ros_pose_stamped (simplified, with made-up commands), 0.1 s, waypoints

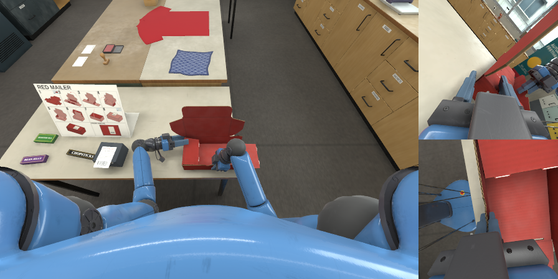R 358 -28 850, 0 35 -94, 100 3 1, 7. L 504 132 873, 32 -92 -24, -76 -40 52, 53. Base. Head 0 60. Camera 95 -1 1583, 50 0 -87, 0 -100 0
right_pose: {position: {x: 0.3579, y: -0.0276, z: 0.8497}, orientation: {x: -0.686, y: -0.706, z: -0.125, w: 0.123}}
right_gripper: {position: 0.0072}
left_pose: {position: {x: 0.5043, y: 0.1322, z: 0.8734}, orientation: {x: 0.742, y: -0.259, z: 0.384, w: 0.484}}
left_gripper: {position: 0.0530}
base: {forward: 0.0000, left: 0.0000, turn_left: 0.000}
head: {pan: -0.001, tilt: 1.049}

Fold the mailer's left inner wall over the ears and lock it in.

right_pose: {position: {x: 0.3580, y: -0.0267, z: 0.8450}, orientation: {x: -0.682, y: -0.709, z: -0.122, w: 0.128}}
right_gripper: {position: 0.0005}
left_pose: {position: {x: 0.4976, y: 0.1320, z: 0.8679}, orientation: {x: 0.770, y: -0.187, z: 0.430, w: 0.432}}
left_gripper: {position: 0.0523}
base: {forward: 0.0001, left: 0.0002, turn_left: 0.000}
head: {pan: -0.004, tilt: 1.048}
